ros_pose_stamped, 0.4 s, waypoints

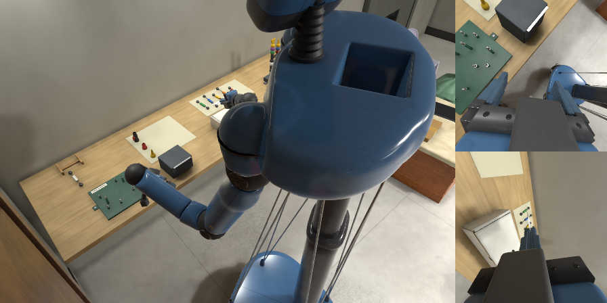R 488 -472 1100, 76 -43 -49, 46 -18 87, 0. L 533 38 1022, 5 -52 -85, -99 -10 0, 94. Base. Camera -107 698 2049, 32 -64 -70, -91 -41 -4
right_pose: {position: {x: 0.4881, y: -0.4716, z: 1.1000}, orientation: {x: 0.729, y: 0.462, z: 0.240, w: 0.445}}
right_gripper: {position: 0.0003}
left_pose: {position: {x: 0.5333, y: 0.0376, z: 1.0219}, orientation: {x: 0.715, y: -0.644, z: 0.202, w: 0.184}}
left_gripper: {position: 0.0940}
base: {forward: 0.0000, left: 0.0000, turn_left: 0.000}

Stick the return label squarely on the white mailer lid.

right_pose: {position: {x: 0.4498, y: -0.5678, z: 1.0313}, orientation: {x: 0.749, y: 0.475, z: 0.249, w: 0.389}}
right_gripper: {position: 0.0004}
left_pose: {position: {x: 0.5332, y: 0.0375, z: 1.0218}, orientation: {x: 0.714, y: -0.644, z: 0.203, w: 0.184}}
base: {forward: -0.0001, left: 0.0002, turn_left: 0.000}
